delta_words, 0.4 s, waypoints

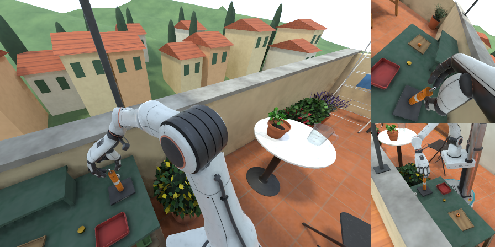R -363 593 381, 1 100 -1, -92 0 -39, 36, tips 21 38 176, 33 95 178, 9 96 177, -14 57 94, -30 56 84. Base. Camera 1565, 0 62 78, 100 0 0

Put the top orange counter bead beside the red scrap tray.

R down 16 tipaway 0 close 12t501507499i500495500m500495500r500500498l500500500 B500500500
